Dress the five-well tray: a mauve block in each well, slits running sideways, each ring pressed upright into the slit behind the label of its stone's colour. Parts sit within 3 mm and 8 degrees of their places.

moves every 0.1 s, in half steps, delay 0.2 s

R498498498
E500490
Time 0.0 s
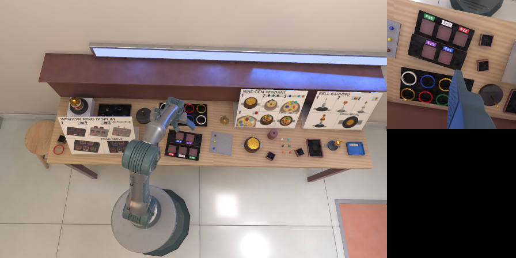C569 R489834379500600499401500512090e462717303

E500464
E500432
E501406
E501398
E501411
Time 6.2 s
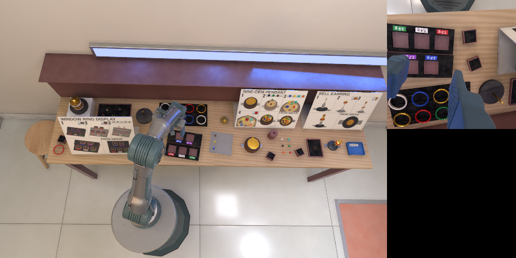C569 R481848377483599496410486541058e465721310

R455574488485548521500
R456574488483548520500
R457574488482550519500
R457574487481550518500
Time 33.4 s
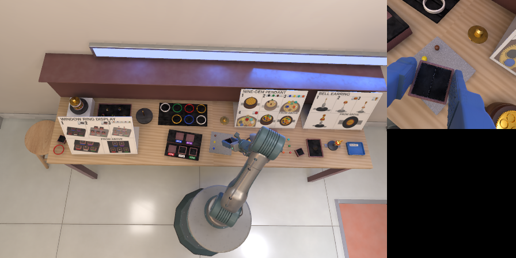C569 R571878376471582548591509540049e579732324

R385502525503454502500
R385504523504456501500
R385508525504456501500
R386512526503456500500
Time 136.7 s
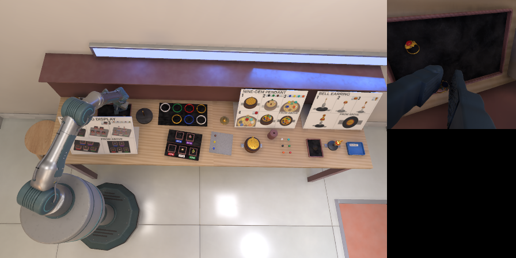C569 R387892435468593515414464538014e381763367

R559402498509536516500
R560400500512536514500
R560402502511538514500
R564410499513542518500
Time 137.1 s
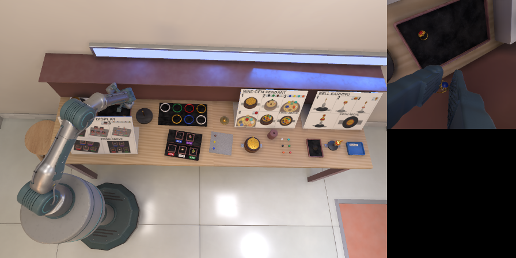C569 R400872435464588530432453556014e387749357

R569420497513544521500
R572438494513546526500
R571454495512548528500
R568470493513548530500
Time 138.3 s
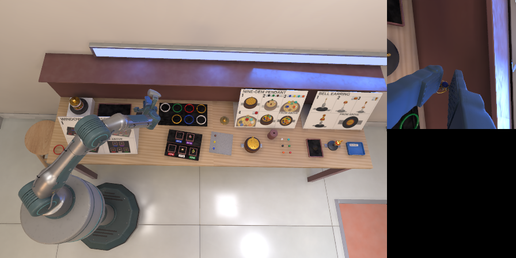C569 R445849429481555581541429558014e408741335

R561536453510546533500
R560538451509548533500
R558540447509548531500
R556542444508548532500
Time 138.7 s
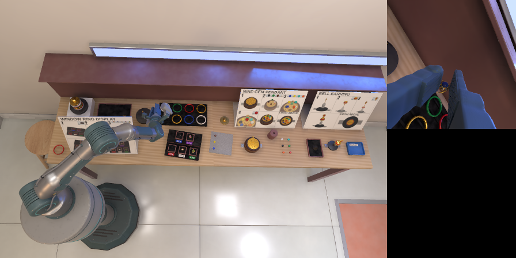C569 R459856420497546589574441533014e415747331

R555546442509548530500
R556548440510548529500
R557548438510550528500
R557550435511552527500
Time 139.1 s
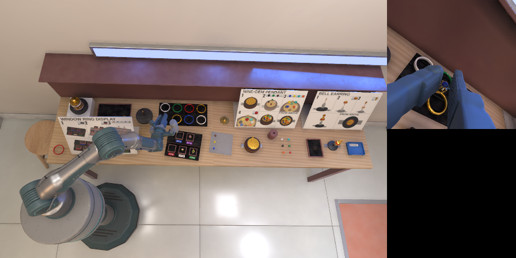C569 R472866408518542589592460500014e421753328

R559552435511552525500
R560552432513552522500
R560552433514552519500
R551544441511546515500
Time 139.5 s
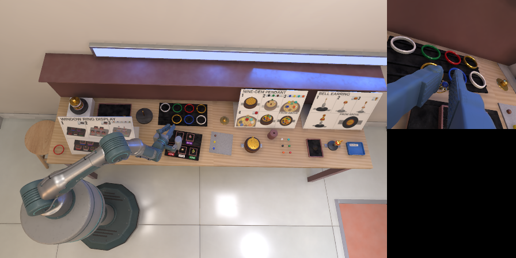C569 R485878395542541581591480463014e426761325

R541534454509536510500
R523516472504520505500
hold
hold
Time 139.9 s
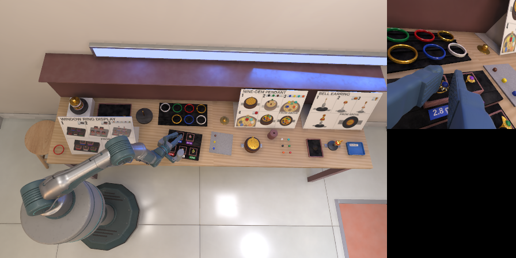C569 R496887383560540569577494436014e429770325

hold
hold
hold
R499500510
R501504521501500502500
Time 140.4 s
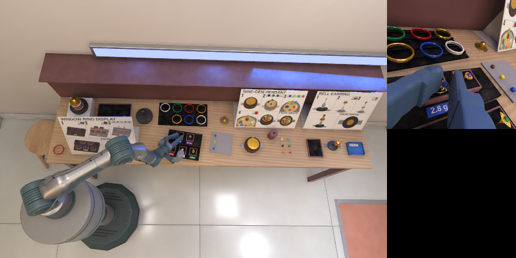C569 R496887383561540568576494435014e429771325

R500506526
R498504523
R498504511
R498504501
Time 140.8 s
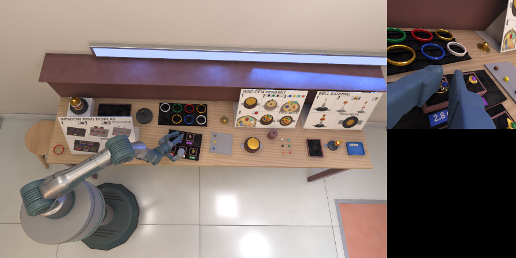C569 R496889387561540568576495435014e429772327

R499504498500498500500
R499504498
hold
hold
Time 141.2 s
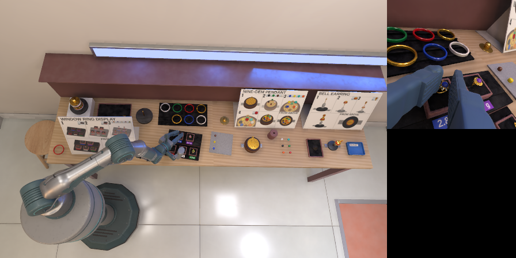C569 R496890388561540569576495436014e428774328

hold
R497500499
R497502499
R496504498
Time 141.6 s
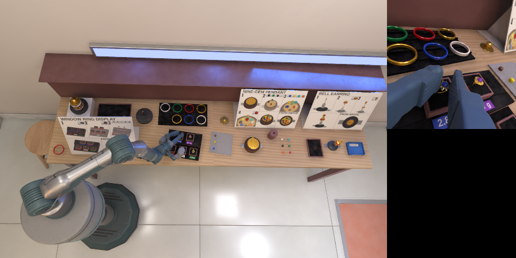C569 R496891388560540569577495436014e429775328

R496504498
hold
R499500498
hold
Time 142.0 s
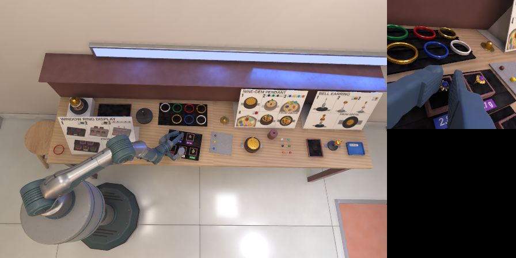C569 R496892389560540569577495436014e429776328

R499498498
hold
hold
R499498498
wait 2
R498498497500502500510
hold
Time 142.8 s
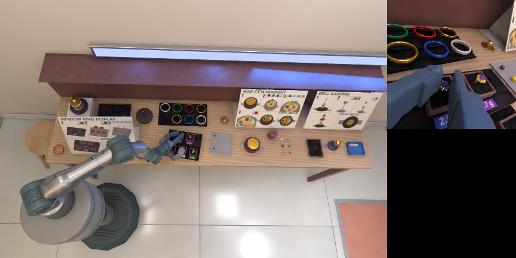C569 R496892389560540569577495436014e429776328

R499496496
R502494496
hold
R499494498
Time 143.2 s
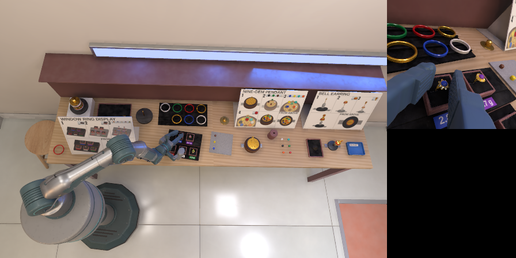C569 R497893388561540568576495435024e429776328

hold
hold
R499486498
R499472498
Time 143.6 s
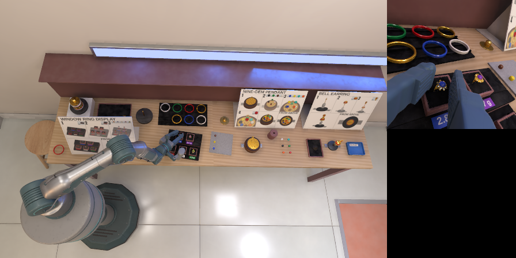C569 R497892388561540568576495435024e429776328

R498458497
R494452502499496498500
R477452520494484494500
R460454542491470489500
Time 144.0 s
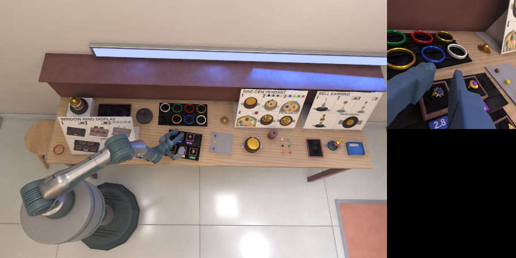C569 R497886388561540569576495436024e428772327

R443460560487458484500
R433466568486452480500
R430468569487448476500
R431470567487448474500
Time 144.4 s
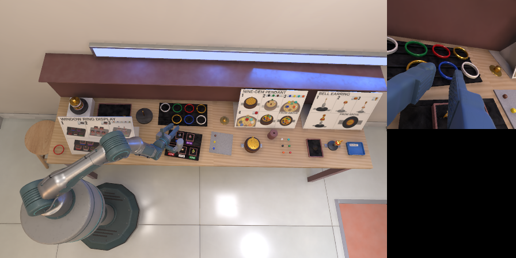C569 R488878398547541578588482456024e426764328

R433470566490450472500
R434470566491450470500
R435472563492450469500
R435474559492450470500
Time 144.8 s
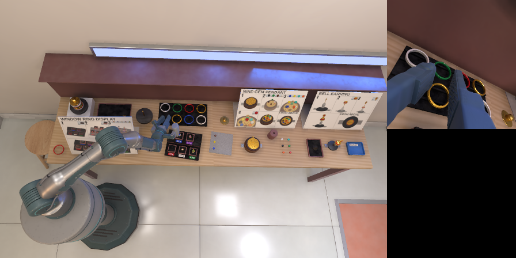C569 R474872413525542587592462492024e422760331

R436476555494450469500
R436476552495452468500
R436478548494452468500
R435482544493452468500
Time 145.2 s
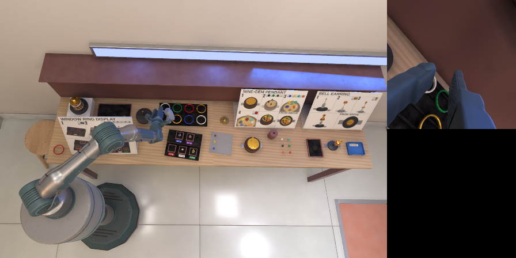C569 R461868425502544590577442527024e418758335

R436488535494454466500
R439492527495454466500
R441498521494454467500
R441502516493454469500
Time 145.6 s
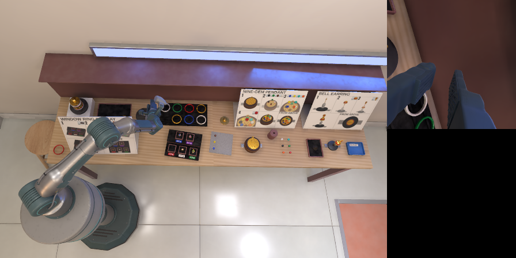C569 R447865434484551585546428552024e414757340

R442506509494452468500
R444510504494452468500
R445514500493452469500
R445516497493452470500
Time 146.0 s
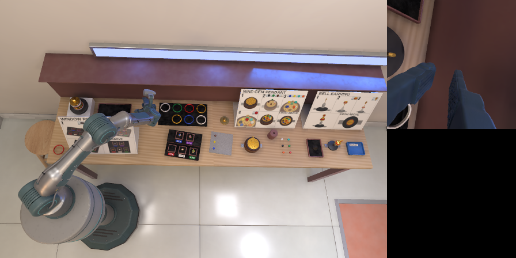C569 R435867438469561573507425565024e410756344

R447518493491452470500
R448520489491452470500
R449524485493452471500
R451530480492452471500
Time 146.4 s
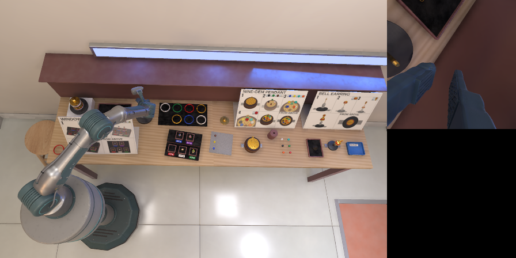C569 R425871437461573557466432565024e405756348

R453534473489450471500
R454538467488450475500
R456542462487450476500
R457546457486450478500
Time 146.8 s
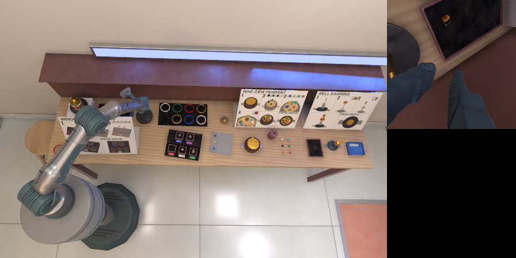C569 R415878433461584537432446550024e399756353

R457546458487448478500
R457544458486446480500
R459542459487446481500
R463540461488448482500
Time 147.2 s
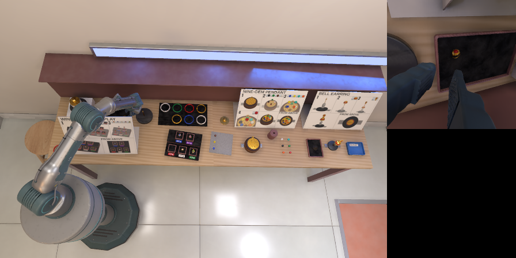C569 R406889424466593515410463523024e394758358

R468534466488456485500
R475526475490466490500
R485512485494482494500
R495500493498494498500
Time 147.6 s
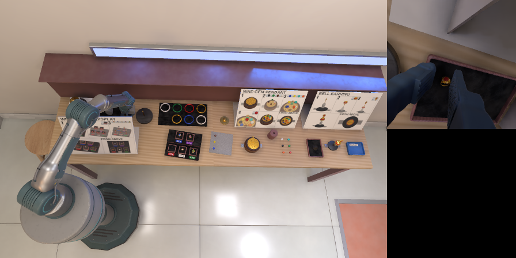C569 R399897417475597496404474492024e387761363

R498496498
hold
R496498499
R491502505
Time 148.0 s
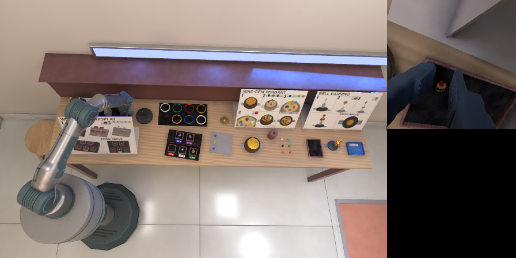C569 R398898416476597493404476487024e385762364

R486506510500498500500
R484512516
R483516518500498500500
R488518512
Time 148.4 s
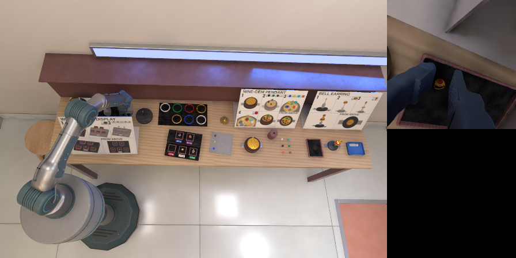C569 R396899418476597493404476486024e384764365

R493518503
R498516500
R498512500
R498510498
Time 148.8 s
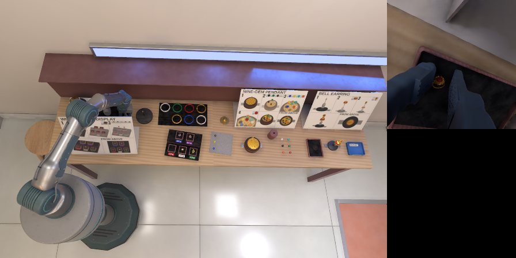C569 R394904420476597492404475486024e383769367

R498506498
hold
hold
R498498500502500502497
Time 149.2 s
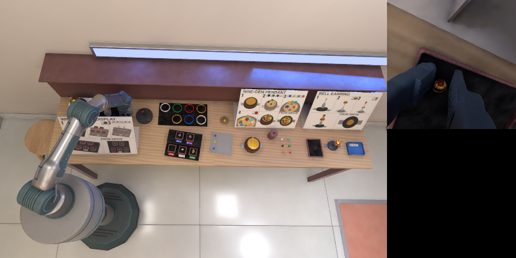C569 R395906420476597492404475486023e383771368

R498498500501500504500
R498498498499500504500
hold
hold
hold
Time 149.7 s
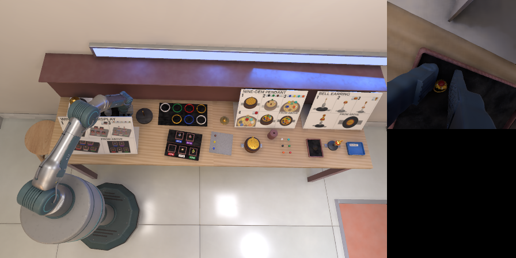C569 R395906420474596493405474486020e384772368

hold
R498498500499500504497
R496498499499500508500
hold
R498498498
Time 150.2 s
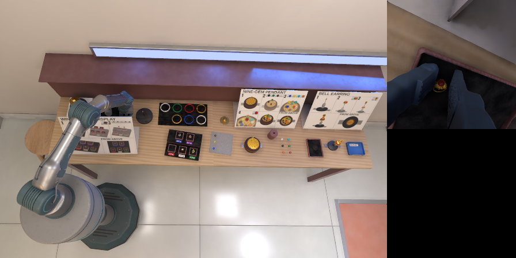C569 R394906420472596492405471486019e384772368

hold
hold
hold
hold
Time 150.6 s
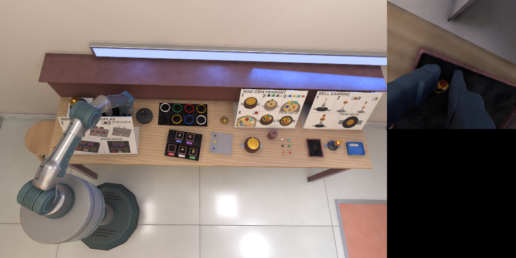C569 R394906420471595492406470486017e385773368

R498498498500500502497
R498500498499500504500
R498500498499500504500
hold
